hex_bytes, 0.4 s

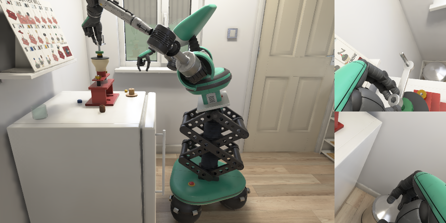R -157 259 1518, 0 99 -15, -100 -1 -4, 17, tips 15 24 124, 15 70 125, 7 43 74, -10 41 66, -21 39 60. L -342 65 1158, 8 98 17, 65 7 -76, 13, tips 15 -29 124, 24 -58 126, 7 -57 125, -11 -43 56, -22 -42 51. Base. Camera 1219, 1 35 94, 100 -2 0

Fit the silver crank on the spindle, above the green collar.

800800800800800800D2F8008008008008008008008008008008008008008008007CA82192680E8147BAFFF800800800800800800800800800800800800800800800800800800
